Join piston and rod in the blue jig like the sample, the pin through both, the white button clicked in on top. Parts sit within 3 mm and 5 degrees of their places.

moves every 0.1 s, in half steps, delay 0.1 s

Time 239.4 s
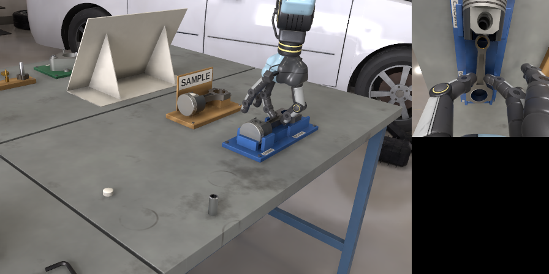C525 R555606520499600507425495566013t500481675i530595676m500517677r470595676e550466424

R505498504500500500500
hold
hold
R503498500
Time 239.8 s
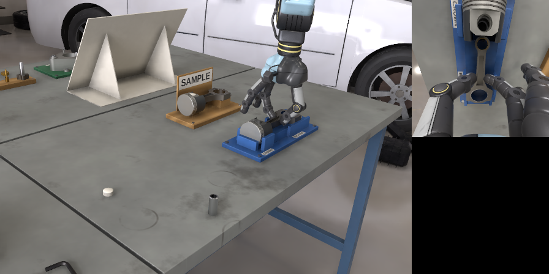C525 R555606520499600507425495566013t500481675i530595676m500517677r470595676e550467424

R504500501
hold
R502500501501500498500
R502502501
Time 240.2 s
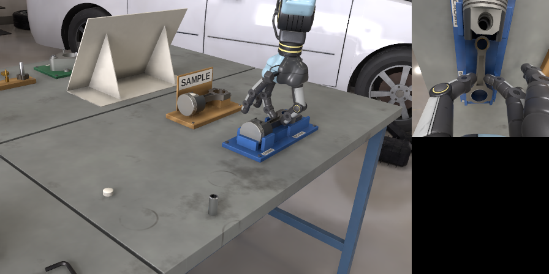C525 R556606521499600507425495566013t500481675i530595676m500517677r470595676e550467424

hold
hold
R500502500
R497502497
R495502493500502500500
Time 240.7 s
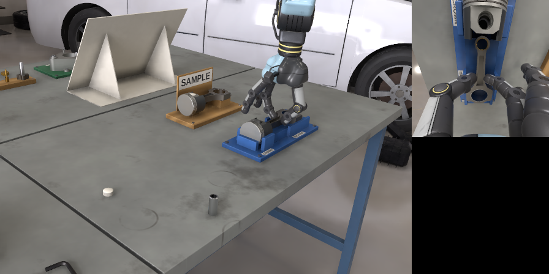C525 R556606521500600507425495566013t500481675i530595676m500517677r470595676e550467424

R491502489
R489502488
R491502489
R492502491
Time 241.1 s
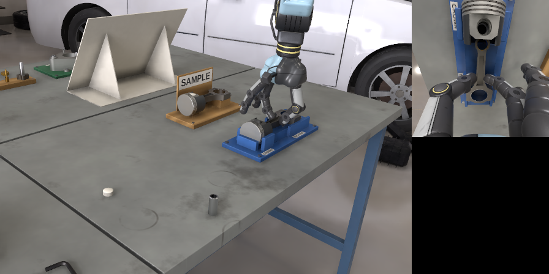C525 R554606519500600507425495566013t500481675i530595676m500517677r470595676e549466423

R491502489
R491502489
R491502489
R492502491
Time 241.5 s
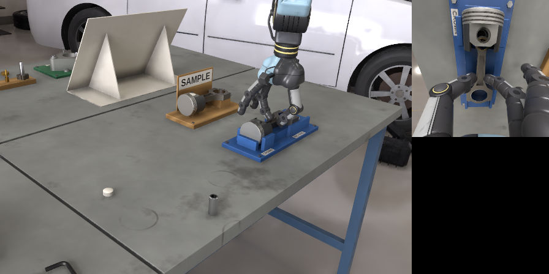C525 R552606517500600507425495566013t500481675i530595676m500517677r470595676e547466421

R492502491
R492502491
R494502492
hold
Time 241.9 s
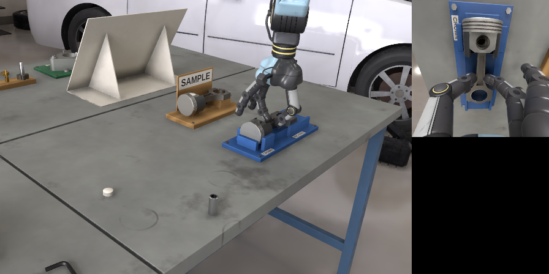C525 R551606515500600507425495566013t500481675i530595676m500517677r470595676e546465420

R500502497
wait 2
R500502497
R501502496
hold
R500502497
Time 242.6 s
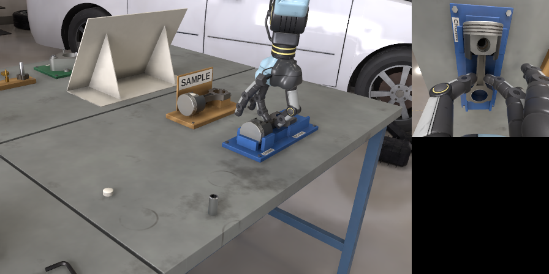C525 R551606515500600507425495566013t500481675i530595676m500517677r470595676e546465419

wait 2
Rt500510496m500483493
R498502499t500501500m500499500
Rt500499500m500501500
hold
Rt500499500
Rm500500499
Rt500498500m500502500
Rm500502500
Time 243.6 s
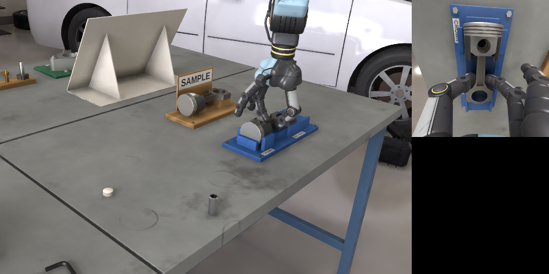C525 R550606515500600507425495566020t500478675i530595676m500520678r470595676e546465419

Rt500498499m500501500
R503500500
Rt500496501i500502499m500503501r500502499
Rt500481507i500510495m500520506r500510495
Rt500454508i500519490m500539506r500517491
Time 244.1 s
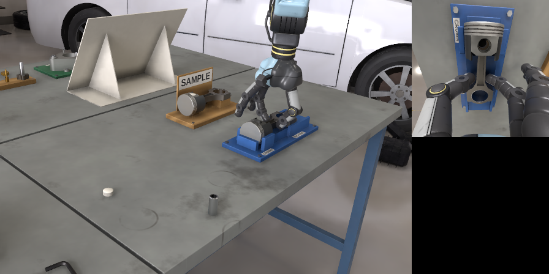C525 R551606515500600507425495566030t500474676i530598675m500527680r470598675e546465419

Rt500442503i500523485m500557500r500517490
Rt500446495i500518486m500550495r500516489
Rt500469493r500515489
Rt500484495i500509492
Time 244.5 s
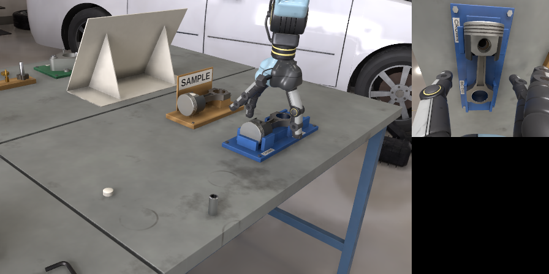C525 R551606515500600507425495566150t500414679i530617663m500587680r470619661e546465419

Rt500493497i500509492
R497500500t500496498m500501499
R498496499t500502499i500504496m500497500
R498488499t500506499i500502498m500493499e504490498
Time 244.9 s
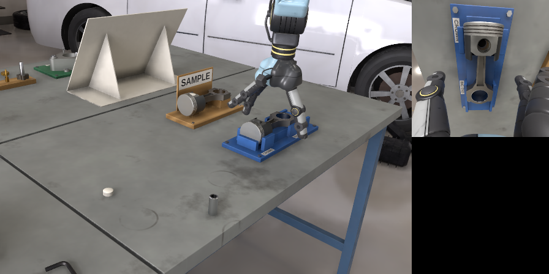C525 R550606515500600507425495566153t500409676i530623659m500589678r470624657e546465419

R498478493t500509500m500491500e505482491
R493466484t500509499m500491499e501474480
R483460467t500510500m500490500e494466466
R476458448498500499500t500508500m500490500e490458453
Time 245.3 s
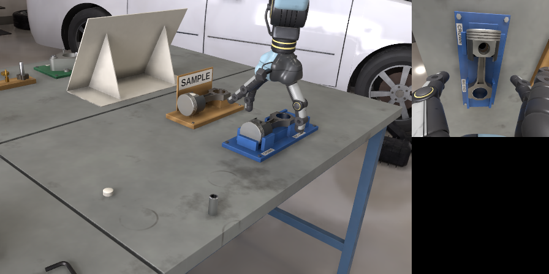C525 R549600511500600507425495566133t500421676i530622660m500576678r470624657e546460415

R469466432t500507500m500490500
R465474424497500500500t500506500m500489500
R462482418t500506499m500489500
R461486415t500507499m500489500e486466439
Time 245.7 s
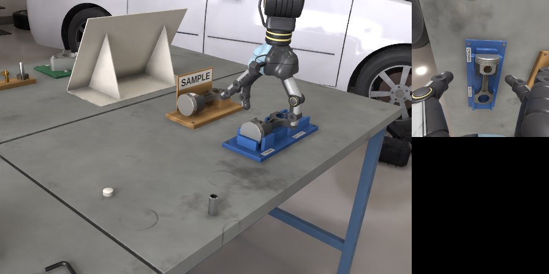C525 R542594496499600507425495566111t500429676i530622660m500563678r470624657e543451402

R460492414t500508500m500489500e486470442
R460496414497498500500t500508500m500489500e488474443
R458502413t500509500m500489498e485480443
R458502413497500500500t500509500m500489493e485482443
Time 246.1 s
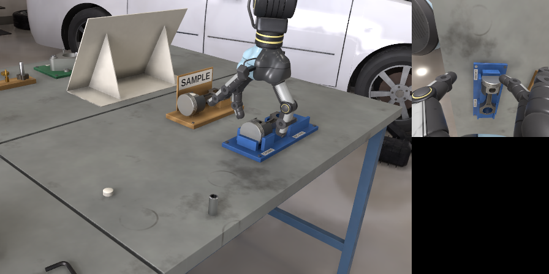C525 R533593477499600506425495566089t500437676i530622660m500549678r470624657e541445389

R460504414t500509500m500489488e487484444
R460504414497500500500t500509500m500490485e491486445
R459506416t500509499m500490489e490488447
R460508414497500500500t500510495m500491495e490490447
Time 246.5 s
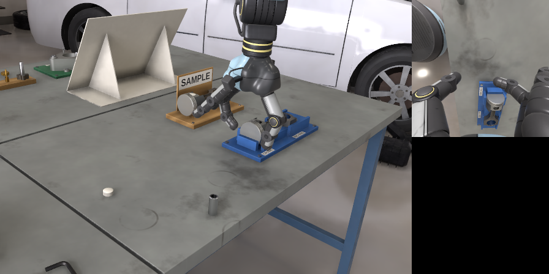C525 R525594459499600505425496566063t500448676i530622660m500534662r470624657e539441377

R460512414t500511490m500497499e488492448
R461516415497500500500t500511486m500497500e489496451
R462522418t500510486m500497499e486500454
R462526418497500500500t500509491e486506457
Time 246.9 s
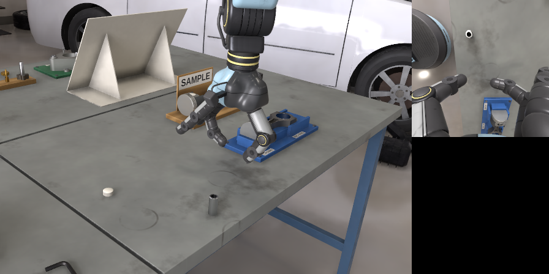C525 R517597441498600503425497566043t500463662i530622660m500529660r470624657e536440366

R465528424t500507496
R468530432t500501503m500498500
R476526448t500499504i500500499m500491497r500496503
R484518466499498502500t500496500i500503497m500499500r500500499
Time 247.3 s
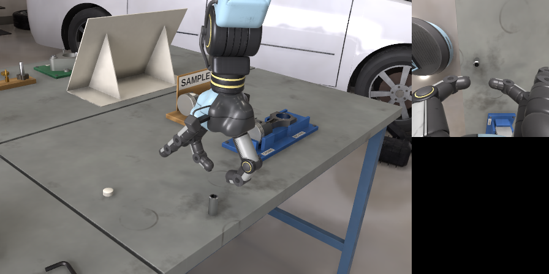C525 R510603426499600503425497566034t500467660i530621660m500525659r470623658e533442358

R493510481t500501498m500502501r500501499
Rt500505498r500503498
hold
R500500500i500505496
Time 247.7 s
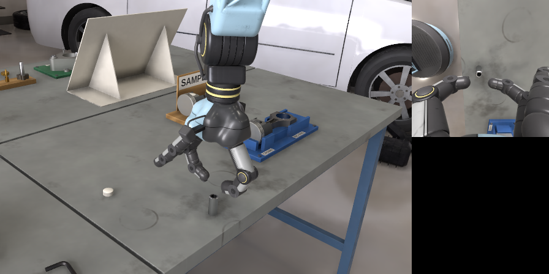C525 R509605424498600502425497566033t500470658i530621660m500526660r470625656e533442357

hold
R500504500t500503500i500503497m500496500
R500512500t500505500m500495500
R500522500498502499500m500495500
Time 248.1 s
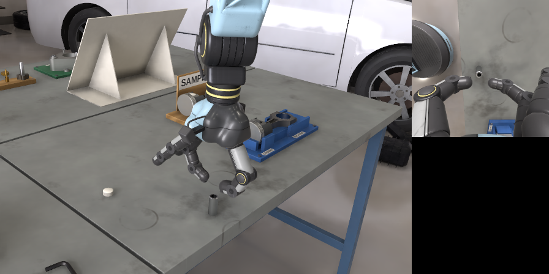C525 R509606424498600502425497566027t500473658i530624657m500523660r470625657e532443358

R502530501t500504500m500495500e490516521
R500528500t500503500m500495500e493512520
R502520501t500503500m500495500e496510515
R500512500t500504499m500495500e496506507
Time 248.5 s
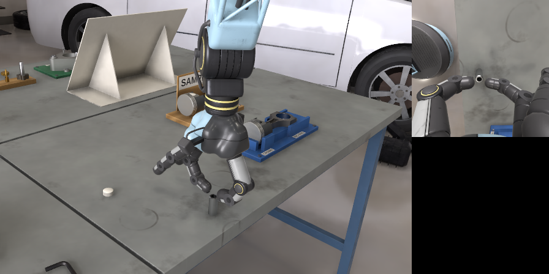C525 R509611424499600501425498566018t500477659i530625657m500518660r470625657e530446361

Rt500504499m500495500e499502504
R498500499t500504500m500495500
R500500500t500499500m500499500
Rt500502498i500498502m500496497r500498501
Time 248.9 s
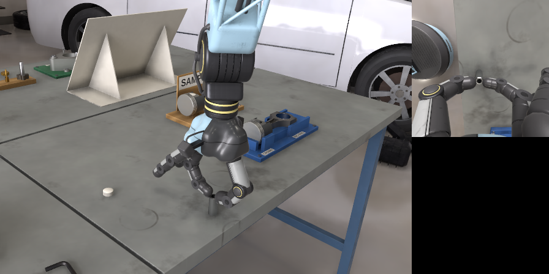C525 R509612424498600501425498566012t500479658i530625657m500514661r470625657e530447361

Ri500494505m500495497r500496503
R500500500t500504498i500493506m500495497r500495504
Rt500503499i500493505m500495498r500494505
Rt500504499i500493505r500493505
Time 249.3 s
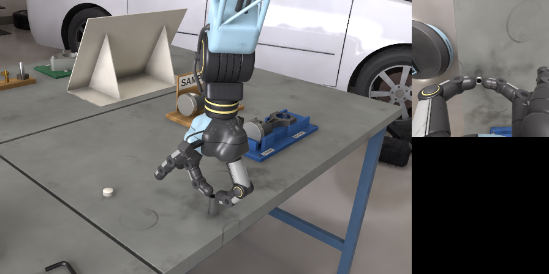C525 R509612424499600501425498566011t500480657i530618663m500513660r470619661e530447361

R500498500i500493505m500494497r500492506
R502494501t500505498i500493505m500493497r500492505
R504486511i500493505m500492496r500493505
R509474523t500506497i500493504m500491496r500493505
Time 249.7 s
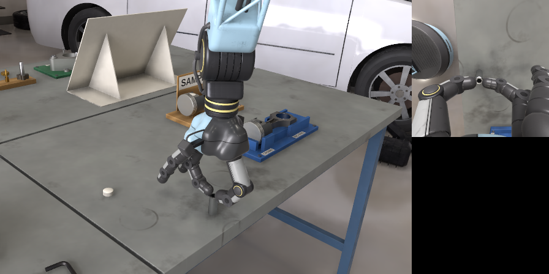C525 R509611425499600501425498566010t500480658i530609669m500513660r470609668e530446361

R518466544i500494503m500490495r500493504
R526458566t500507497i500495503m500489495r500494503
R533456588t500508496i500495503m500488494r500495503e522484545
R540456604i500494503r500495503
